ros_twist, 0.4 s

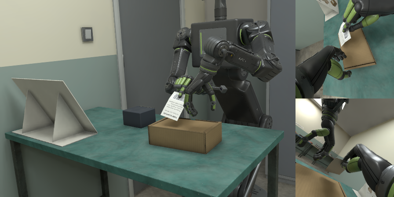R 547 153 182, 88 8 -47, 46 9 88, 0, tips 16 40 124, 17 51 125, 6 45 62, -10 43 56, -22 42 51. L 567 274 148, -15 21 -97, -44 86 25, 50, tips 15 -14 124, 21 -79 125, 4 -80 125, -12 -80 122, -28 -82 109. Base. Camera 1404 885 399, -67 -72 -19, -72 69 -6

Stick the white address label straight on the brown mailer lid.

right_twist: {linear: {x: -0.004, y: -0.004, z: -0.019}, angular: {x: 0.27, y: 0.03, z: 0.07}}
right_gripper: {position: 0.000}
right_thumb: {thumb_x: 0.000, thumb_y: 0.000, thumb_z: 0.000}
right_index: {index_x: 0.000, index_y: 0.000, index_z: 0.000}
right_middle: {middle_x: 0.000, middle_y: 0.000, middle_z: 0.000}
right_ring: {ring_x: 0.000, ring_y: 0.000, ring_z: 0.000}
right_little: {little_x: 0.000, little_y: 0.000, little_z: 0.000}
left_twist: {linear: {x: 0.000, y: 0.000, z: 0.000}, angular: {x: 0.00, y: 0.00, z: 0.00}}
left_gripper: {position: 0.050}
left_thumb: {thumb_x: 0.000, thumb_y: 0.000, thumb_z: 0.000}
left_index: {index_x: 0.000, index_y: 0.000, index_z: 0.000}
left_middle: {middle_x: 0.000, middle_y: 0.000, middle_z: 0.000}
left_ring: {ring_x: 0.000, ring_y: 0.000, ring_z: 0.000}
left_little: {little_x: 0.000, little_y: 0.000, little_z: 0.000}
cmd_vel: {linear: {x: 0.000, y: 0.000}, angular: {z: 0.000}}
